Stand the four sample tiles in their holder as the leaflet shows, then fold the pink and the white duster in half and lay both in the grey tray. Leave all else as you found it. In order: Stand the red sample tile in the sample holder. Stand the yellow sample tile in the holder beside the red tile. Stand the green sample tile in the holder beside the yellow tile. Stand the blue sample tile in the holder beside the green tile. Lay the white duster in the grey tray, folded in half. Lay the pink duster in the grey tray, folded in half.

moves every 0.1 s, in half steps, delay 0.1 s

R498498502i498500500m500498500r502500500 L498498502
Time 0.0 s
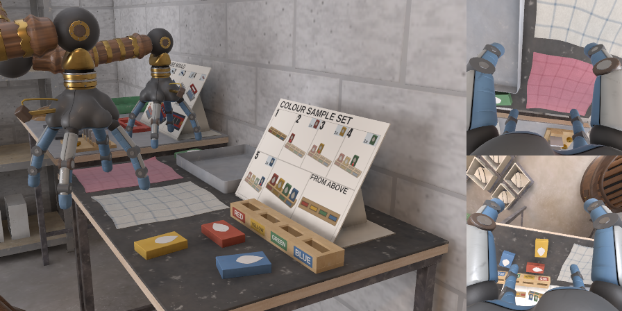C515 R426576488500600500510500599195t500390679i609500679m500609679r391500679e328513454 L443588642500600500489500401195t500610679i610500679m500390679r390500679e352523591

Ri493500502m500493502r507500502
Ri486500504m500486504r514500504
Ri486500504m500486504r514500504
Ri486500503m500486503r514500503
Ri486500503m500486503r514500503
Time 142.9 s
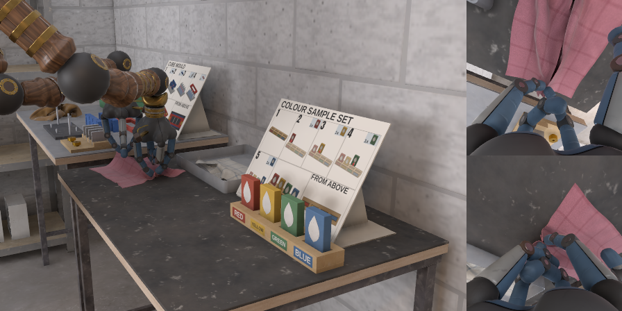C515 R436614634495599510455489589000t500525640i512500679m500477598r492500676e416531526 L405606673500600500520500402094t500639661i509500677m500526613r489500678e344548589

R473466479492500496500
R473468479492500496500t500505491
R479476485
R487484491496498500500t500506490
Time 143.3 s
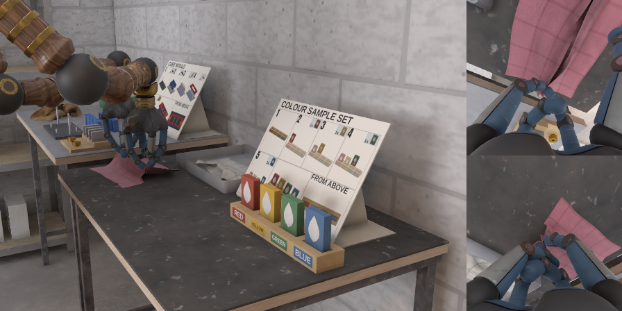C515 R431607630498600506455494589000t500525640i512500679m500477598r492500676e416531523 L405606673500600500520500402094t500639661i509500677m500526613r489500678e344548589

R494492494
R496496498498500500500t500506491
Rt500506491
hold
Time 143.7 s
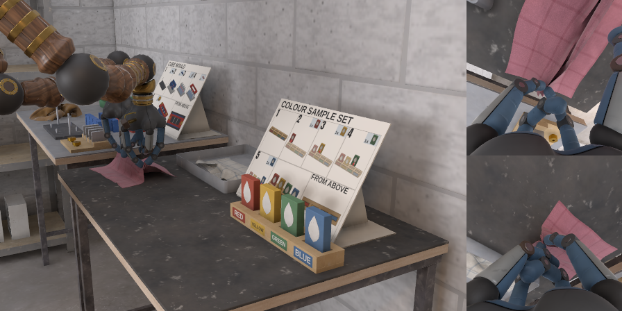C515 R430606629498600504455495589000t500525640i512500679m500477598r492500676e417531523 L405606673500600500520500402094t500639661i509500677m500526613r489500678e344548589

Rt500505491
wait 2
R498492500500500498500t500506490 L500492500500500498500
R500480500 L500482500
R500462500502500494500t500506491e514486497 L502462502502500496500
R502446500501500490500t500506492 L506444504504500492500
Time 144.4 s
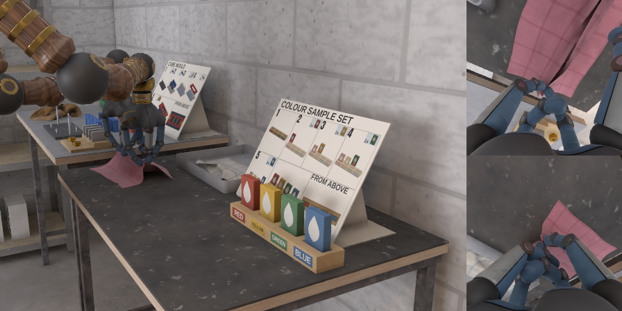C515 R430604629498600504455496589000t500525639i512500679m500476598r492500676e417530523 L406604673501600500520500402094t500639661i509500677m500526613r489500678e344548589

R506430502501500488500t500506491 L512430503505500490500
R512422501501500488500 L518424503505500490500e518494505
R530422504501500488500t500505491 L532424506505500490500
R548428506501500488500 L546428508505498488500
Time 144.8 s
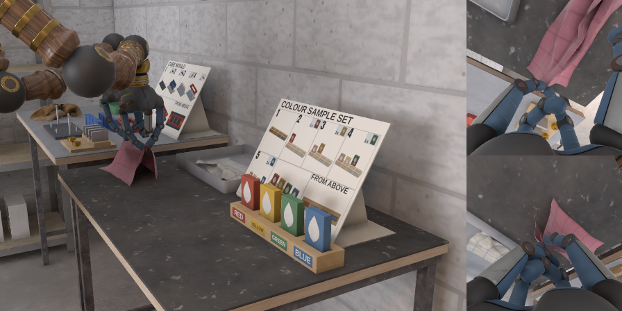C515 R432590629507600506454498589000t500525640i512500679m500477599r492500676e421526522 L409590674508600504520502402094t500639661i509500677m500526613r489500678e346546588

R565436509503498488500t500506490 L564434507507498488500
R577440508507498488500e534458498 L574440506507498488500
R587448508507498488500t500506491 L580448506507498488500
R589456507507498488500t500506492 L587456508507498486500
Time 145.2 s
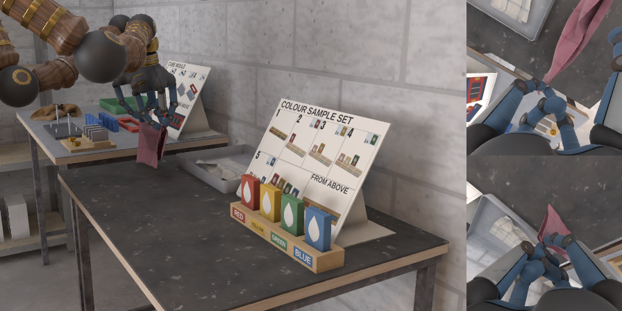C515 R446575631516598509454500589000t500525640i512500679m500476598r492500676e428518522 L423575676516598508522504403094t500639661i509500677m500526613r489500678e356542589

R591468509505498488500t500506490 L591468507507498488500
R597480509505498490500t500505491 L595480509505498488500
R601488509505500490500e518470507 L599488509505500488500
R601494509505500490500e517470511 L603494509505500490500
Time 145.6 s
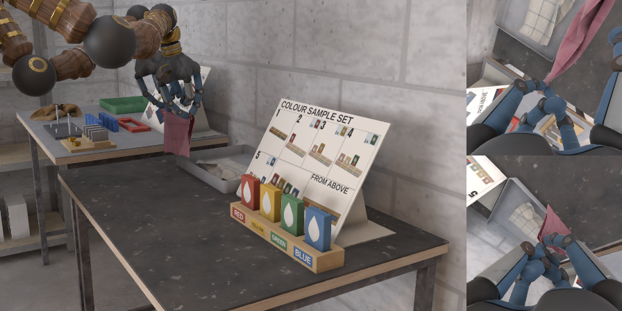C515 R468568633524596513452500588000t500525639i512500679m500477599r492500676e433511522 L443568678524596512524507403094t500639661i509500677m500526613r489500678e368535590

R601496511505500490500t500506490e515472515 L602498507505500490500
R601498509505500490500 L600498507505500490500
R601496509505500490500t500506491 L600496507507502488500
R601496509505500490500t500506492 L602496507507502488500e545462520
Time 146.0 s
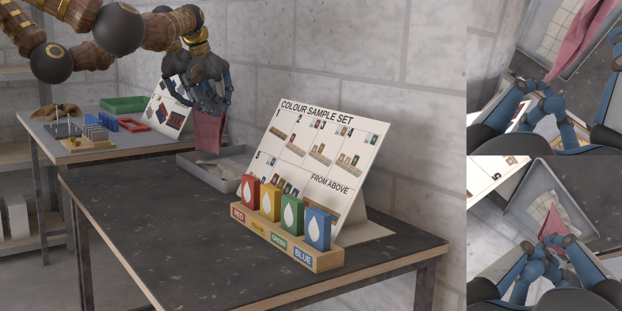C515 R491567635530594516452500588000t500525639i512500679m500476598r492500676e437504525 L466567680529594516525508403094t500639661i509500677m500526613r489500678e378527593

R599496511505500490500t500506491 L600498507505500490500
R597498511505500490500 L599500509505500488500
R587504514507500488500t500505491 L589506511505500488500
R577510516507500488500 L577510514505502488500
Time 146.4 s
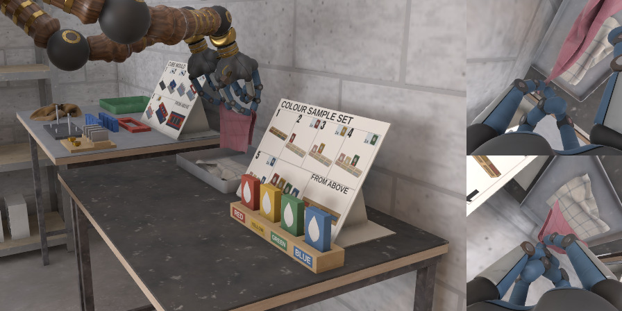C515 R514567638535592519452500588000t500525640i512500679m500477599r492500676e438498533 L489567682535591520525511404094t500639661i509500677m500526613r489500678e388519598

R565516521505500488500t500506491 L565516519505502488500
R553520525505500488500t500506490 L555522523505500488500
R543522526505500488500t500506491 L547524524505500488500
R535520522505500490500t500506491 L537522518503502490500
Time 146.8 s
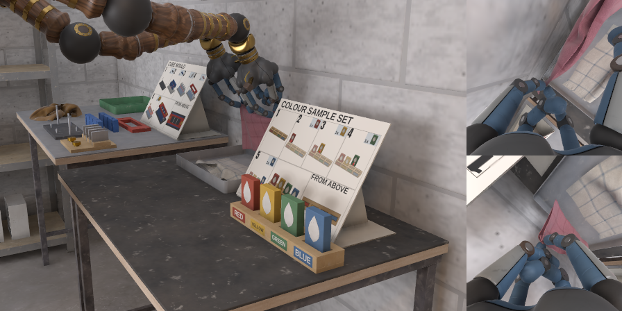C515 R530570642542588523452500588000t500525640i512500678m500476598r492500676e437495543 L505570687542588523526513404094t500639661i509500677m500526613r489500678e393515606

R525514517 L527516511502502492500
R513510509504500494500t500505491 L514510507502500494500
R502504502 L504506502502500496500
hold
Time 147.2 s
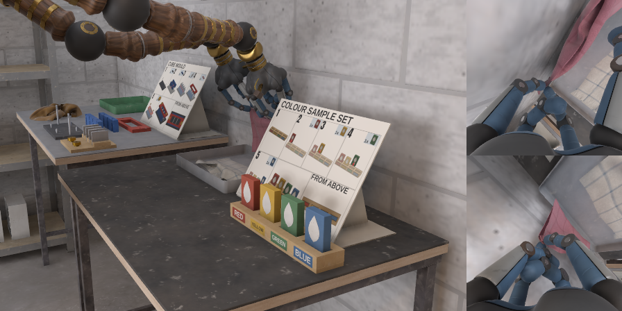C515 R537574647546585525452500588000t500525640i512500678m500477598r492500677e435493552 L513573690546585525526513404094t500639661i509500677m500526613r489500678e395514611

Rt500506490 L498498496
hold
Rt500506491
Rt500506492
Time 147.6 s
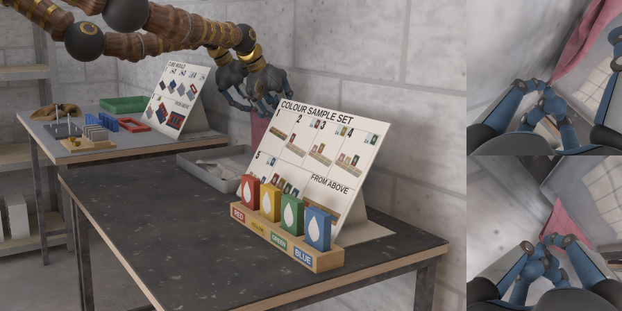C515 R537574646547585526452500588000t500525639i512500678m500476597r492500677e435494552 L513574690547585525526514405094t500639661i509500677m500526613r489500678e395515611

Rt500506491
R492496498
Rt500505491
hold
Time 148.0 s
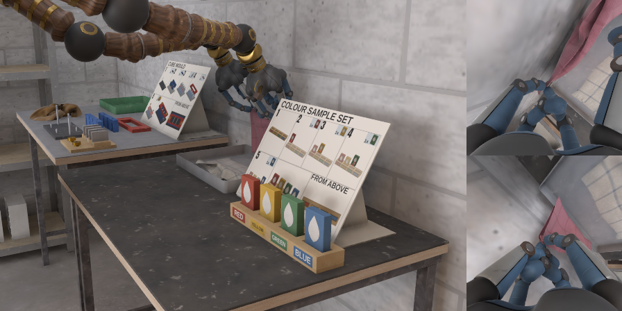C515 R537574647547585526452500588000t500525640i512500678m500477598r492500677e435494551 L513574690547585525526514405094t500639661i509500677m500526613r489500678e395515611

Rt500506491
Rt500506490
Rt500506491
Rt500506491
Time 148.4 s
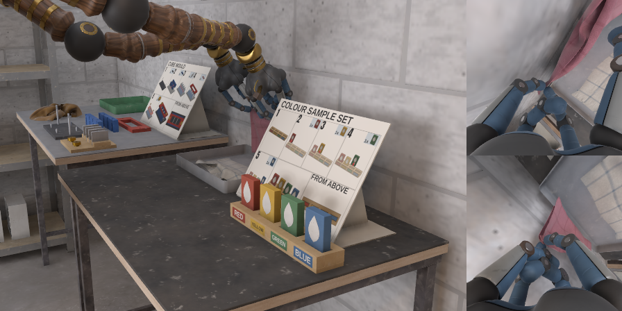C515 R537574647547585526452500588000t500525640i512500678m500476598r492500677e435494551 L513574690547585525526514404094t500639661i509500677m500526613r489500678e395515611

R494498496 L496500498
R492502494t500505491 L492504496
R488510493 L488510495
R479520489498502502500e496502506 L484520493e498504500
R475530485t500506491 L477530489498500502500
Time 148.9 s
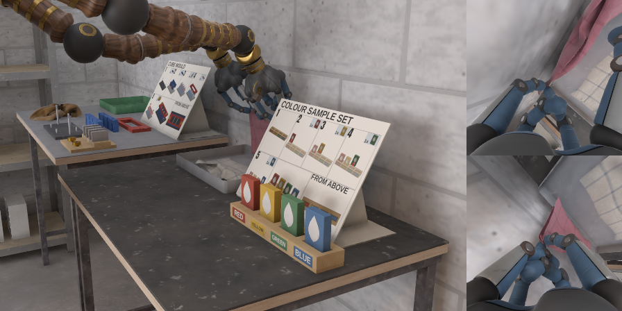C515 R536575646547585526452500588000t500525639i512500678m500477598r492500677e435495550 L512575690547585525526514404094t500639661i509500677m500526613r489500678e394516610

R475536483498500502500t500506490 L475540487
R471544483498500504500t500506491 L471548487498500504500
R467548484496500506500t500506492 L467550484498500506500
R463548480496500506500t500506491 L465546480496500506500
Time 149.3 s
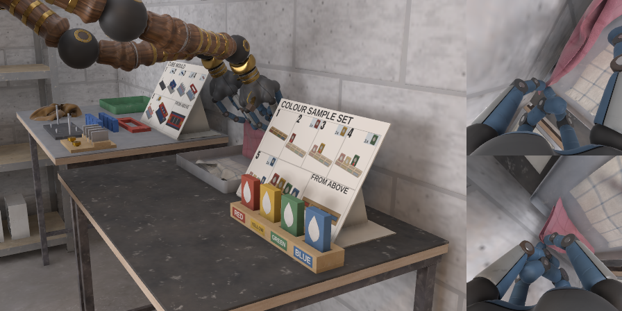C515 R531584643545586524453500588000t500525640i512500678m500476598r492500677e434499547 L507584688545586524526513404094t500639661i509500677m500526613r489500678e390520608

R459544478496500508500t500505491 L459546478496500508500
R455542474497500510500t500505491 L455544476494500508500
R453540472495500510500 L453542474495500510500
R451540473495500510500t500506491 L453540474495500510500
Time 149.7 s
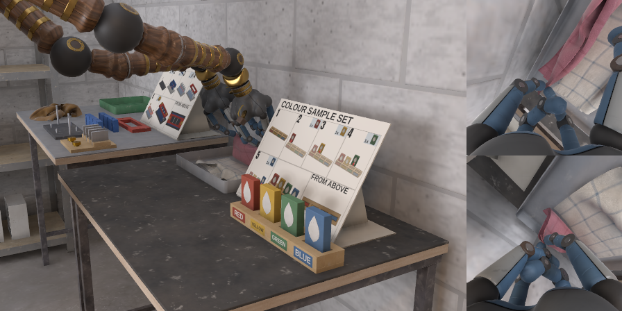C515 R522595639540589521453500588000t500525639i512500678m500477598r492500677e432505543 L498595683540589521525511404094t500639661i509500677m500526613r489500678e385525606

R451538475495498510500t500506490 L453540474495500510500
R451536475493498512500t500506491e494512494 L453536476493500512500e492506494
R453532472493500512500t500506492e496508496 L453532474493500512500e496502494
R455530474493500512500t500506491 L455530474493500512500
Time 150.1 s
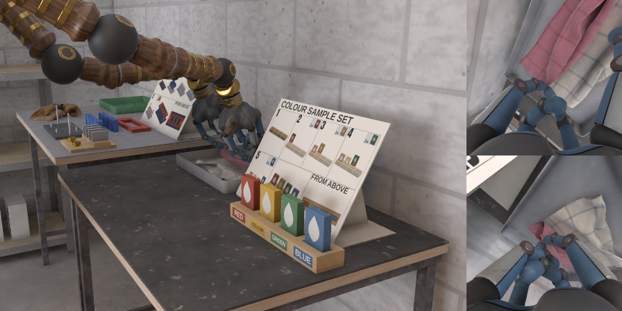C515 R512604633532593518452500588000t500525640i512500678m500476598r492500676e430511538 L488604677533593517524509403094t500639661i509500677m500526613r489500678e380530603

R457528478495500510500t500505491 L459528478495500512500
R465520482494500508500t500505491 L467522484495500510500
R477512487496500506500 L475514489
R486506493498500504500t500506491 L486506493498500504500
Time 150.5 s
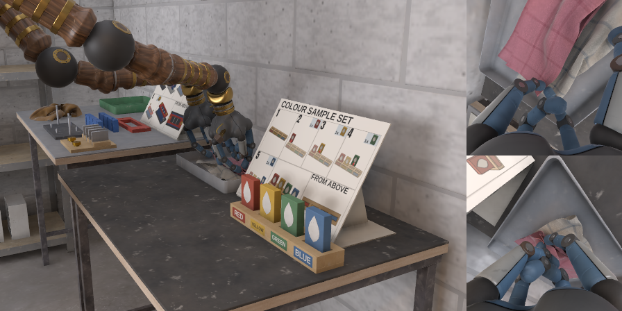C515 R503610628526596513452500588000t500525639i512500678m500477598r492500676e428514535 L479610673525596513524507403094t500639661i509500677m500526613r489500678e377532602

Rt500506490
Rt500506491 L498498498
Rt500506492
Rt500506491
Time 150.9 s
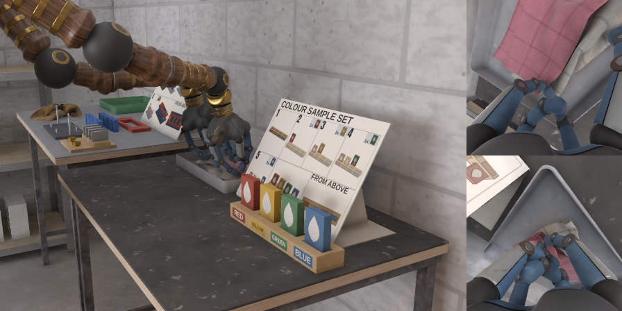C515 R501611627524596513452500588000t500525640i512500678m500476598r492500676e428515534 L478611672524596513523507403094t500639661i509500677m500526613r489500678e376532601

Rt500505491
Rt500505491
R498498500
R500498500t500506491
Rt500506490
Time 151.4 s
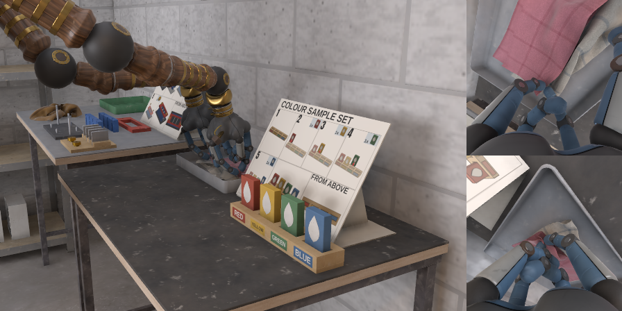C515 R501611627524596513452500588000t500525640i512500678m500477598r492500676e428515535 L478611672523596513523507403094t500639661i509500677m500526613r489500678e376532601

Rt500506491
Rt500506492
Rt500506491
Rt500505491
Rt500505491 Li506500501r494500501
hold
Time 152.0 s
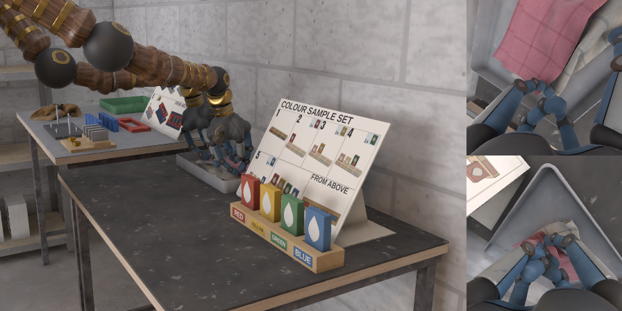C515 R502611627524596513452500588000t500525640i512500678m500477598r492500676e428515535 L478611672523596513523507403094t500639661i509500677m500526613r489500678e376532601

Rt500506491 Li506500501r494500501
Rt500506490 Li506500500r494500500
Rt500506491 Li506500500r494500500
Rt500506492 Li506500500r494500500
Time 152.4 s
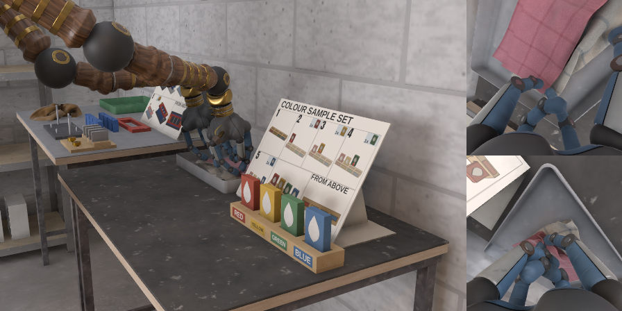C515 R502611627524596513452500588000t500525640i512500678m500476597r492500676e428515535 L478611672523596513523507403094t500639661i516500678m500526613r483500679e376532601

Rt500506491 Li506500500r494500500
Rt500505491 Li507500501r494500500
Rt500505492 Li506500501r495500500
Rt500505491 Li504500501
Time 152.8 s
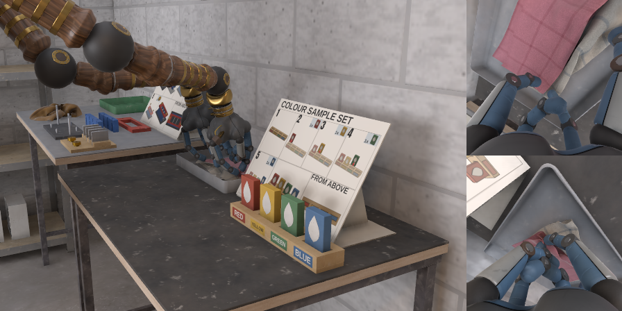C515 R502611627524596513452500588000t500525640i512500678m500477598r492500676e428515535 L478611672523596513523507403094t500639661i523500678m500526613r476500678e376532601

Rt500506491
Rt500506490
Rt500506491
Rt500506491i504500500r495500501
Ri506500501r494500501
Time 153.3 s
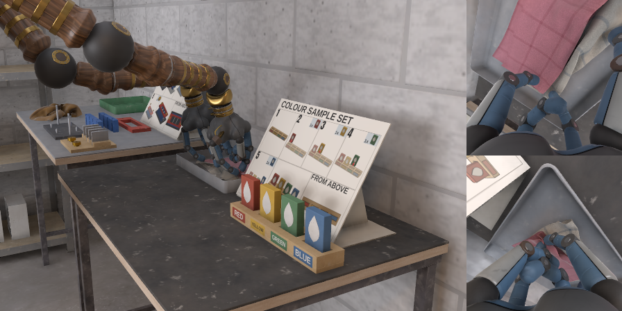C515 R502611627524596513452500588000t500525640i512500678m500477598r492500676e428515535 L478611672523596513523507403094t500639661i527500679m500526613r473500679e376532601

Rt500505492i506500501
Ri506500500r494500500
Rt500505491i506500500r494500500
Ri506500500r494500500
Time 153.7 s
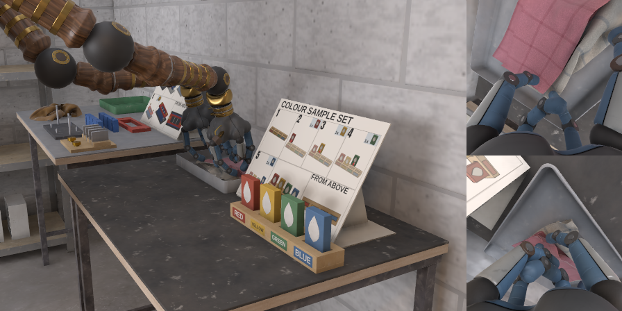C515 R502611627524596513452500588000t500525640i518500678m500477598r485500677e428515535 L478611672523596513523507403094t500639661i527500679m500526613r473500679e376532601

Rt500506490i506500500r494500501
Rt500506491i506500500r493500501
Rt500506492r492500502
Rt500506492
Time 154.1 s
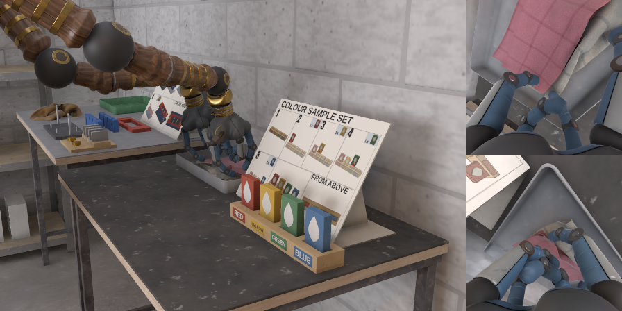C515 R502611627524596513452500588000t500525640i526500678m500476597r477500678e428515535 L478611672523596513523507403094t500639661i527500679m500526613r473500679e376532601

Rt500506493
Rt500506492
hold
hold
R496492498 L496494498
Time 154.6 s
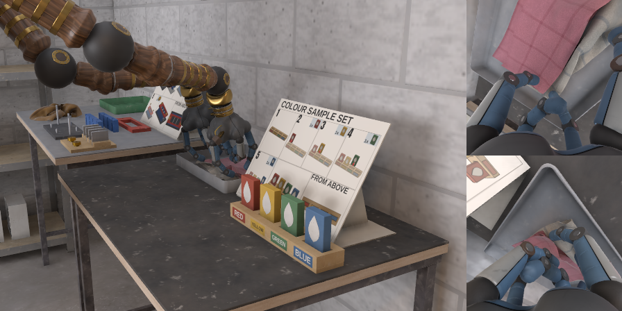C515 R502611627524596513452500588000t500525642i527500679m500477598r473500679e428515535 L478611672523596513523507403094t500639661i527500679m500526613r473500679e376532601

R494484496 L494486498
R488474495 L490474495
R482462493498500502500 L484462491
R475450487498500504500 L475452487498498502500
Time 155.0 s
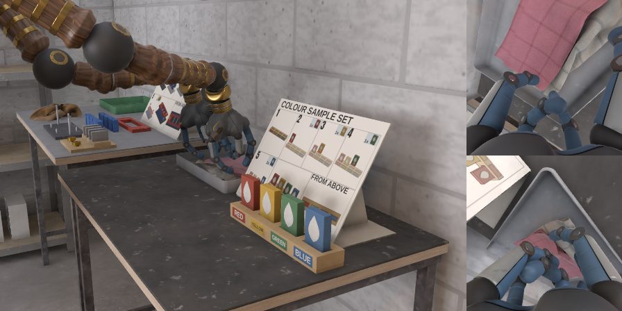C515 R500607627524596513452500588000t500525642i527500679m500477598r473500679e429515532 L476608671524596512523507403094t500639661i527500679m500526613r473500679e376532600

R469444484498500504500 L467444484496498504500
R457446474496500506500e510494461 L457444478496500506500
R444446471496500506500e508498456 L444446471498500506500
R436448465e501506450 L434450465498500506500e472506463
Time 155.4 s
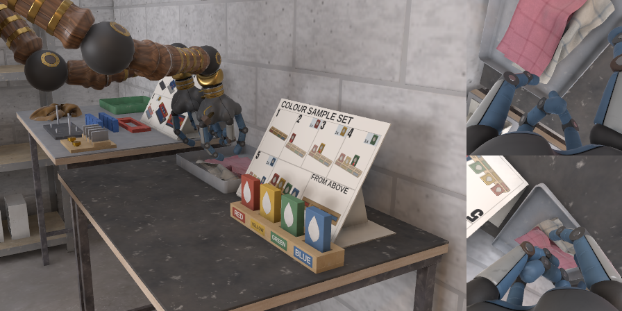C515 R492596622521597511453500588000t500525641i527500679m500477598r473500679e430515523 L468596667521597511524506403094t500639661i527500679m500526613r473500679e372533594

R426450462498500504500 L428450462e466508462
R424450458498500504500 L422452460498498504500
R422454458496500504500 L422454458498498504500
R430460464m500500507 L430460464498500504500
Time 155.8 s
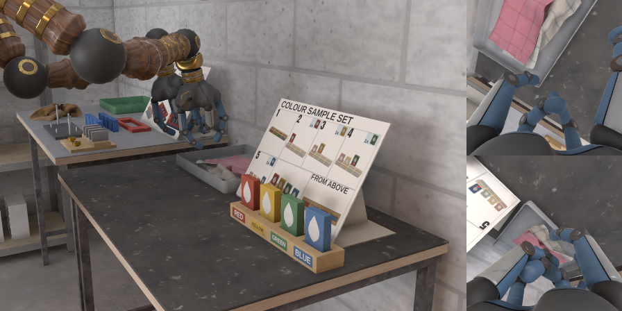C515 R477585614519598511453500588000t500525642i527500679m500477598r473500679e429518509 L453585658520597510524505403094t500639661i527500679m500526613r473500679e362536585

R440466471498500504500 L438468471
R457476478 L455476478498500504500
R471484487 L471486487
R486492495 L486494495
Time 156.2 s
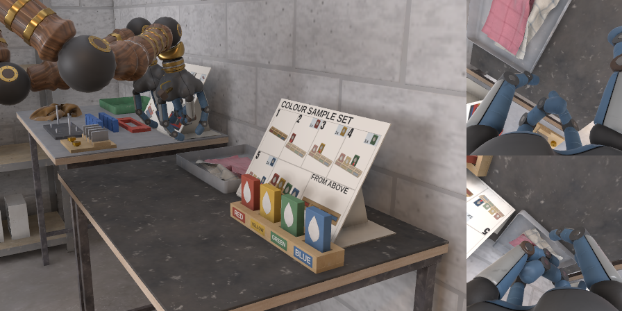C515 R466578607518598510453500588000t500525642i527500679m500477598r473500679e425521501 L441578652519598510524505403094t500639661i527500679m500526613r473500679e352540581

hold
hold
R496498502
hold
